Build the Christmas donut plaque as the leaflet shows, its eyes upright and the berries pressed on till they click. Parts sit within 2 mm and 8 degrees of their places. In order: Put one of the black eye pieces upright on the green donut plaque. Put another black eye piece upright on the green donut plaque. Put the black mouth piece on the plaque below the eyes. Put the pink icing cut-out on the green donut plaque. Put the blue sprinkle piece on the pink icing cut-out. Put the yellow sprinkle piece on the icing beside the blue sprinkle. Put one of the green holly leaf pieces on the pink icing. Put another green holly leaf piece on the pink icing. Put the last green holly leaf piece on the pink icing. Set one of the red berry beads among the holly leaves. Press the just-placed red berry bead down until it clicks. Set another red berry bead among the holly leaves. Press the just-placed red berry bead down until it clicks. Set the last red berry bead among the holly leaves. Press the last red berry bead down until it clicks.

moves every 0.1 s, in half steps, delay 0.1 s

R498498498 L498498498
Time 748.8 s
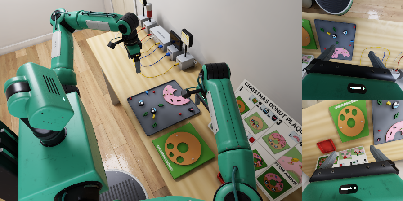C550 R544670368500600500463500593110e541629276 L470669445500600500463500593110e387629483

B499503499
B498510498
B496519495
B494529492
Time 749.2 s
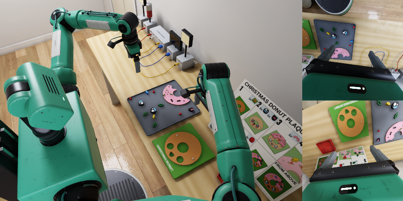C550 R544670369500600500464500593110e540629277 L469669447500600500463500593110e386629485

B492539490
R496498502 B491548488
B490555486
B488561485
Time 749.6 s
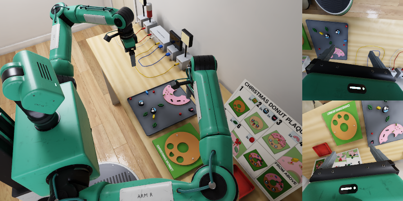C550 R535670379500600500467500594110e530629287 L463669460500600500466500594110e382629498

B487565484
B487568482
L498498498 B487570482
B486571482
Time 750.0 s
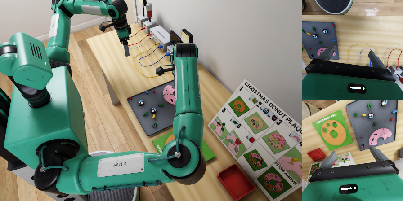C550 R522670397500600500471500596110e514629304 L455669480500600500471500596110e376629522

B487568483
B487566483
B488561484
B489555486
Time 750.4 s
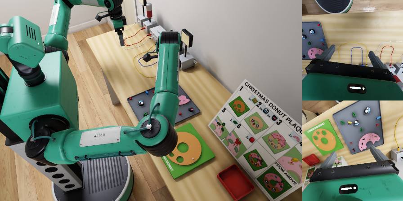C550 R511670415500600500476500597110e497629323 L447669502500600500476500597110e370629548

B491549488
B492540490
B494531492
B495522495
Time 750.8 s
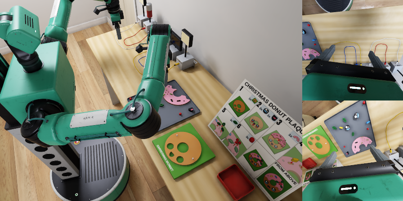C550 R503670429500600500480500598110e484629339 L443670519500600500479500598110e367628570

B498511497
hold
hold
hold
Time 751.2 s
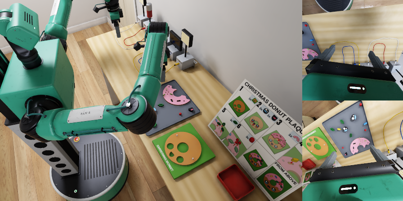C550 R502670431500600500480500598110e482629341 L442669520500600500480500598110e367628572

hold
R494498501
R491504493
R485512485
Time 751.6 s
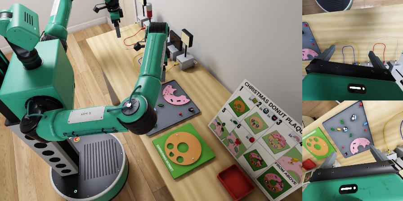C550 R501670431500600500480500598110e482629341 L442669521500600500480500598110e366629572

R478518478
R472520477
R474518482
R481512486 L498498498
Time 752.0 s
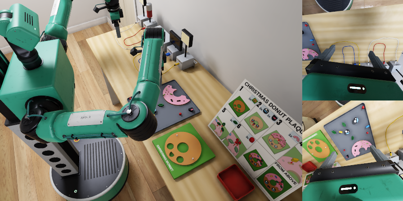C550 R497674427500600500480500598110e482630337 L442669520500600500480500598110e367629572

R491506491
R496502496
hold
hold
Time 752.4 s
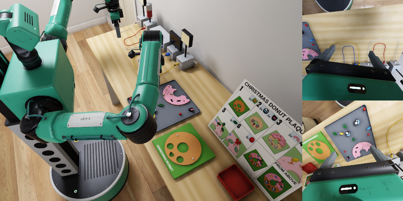C550 R495676426500600500480500598110e482631335 L442669520500600500480500598110e367629572

hold
hold
hold
R496496496
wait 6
R496508496500508500460
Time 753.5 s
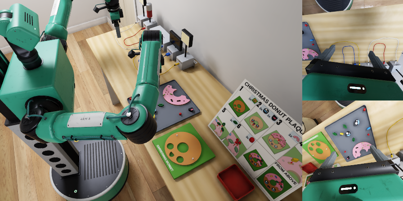C550 R495676426500600500480500598110e482631335 L442669520500600500480500598110e367628572

R497520494500518500460
R495536492500532500460
R495548490500542500460
R493564485500556500500
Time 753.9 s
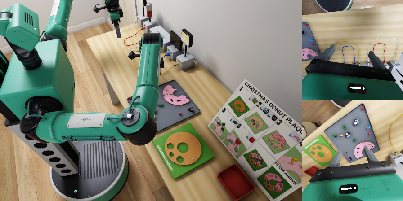C550 R494681425500600500496500600056e482634333 L442669520500600500480500598110e367628572

R491580483500566500500e503524486
R489598483500576500500e503528484
R488604481500580498500
R488604481500576500500
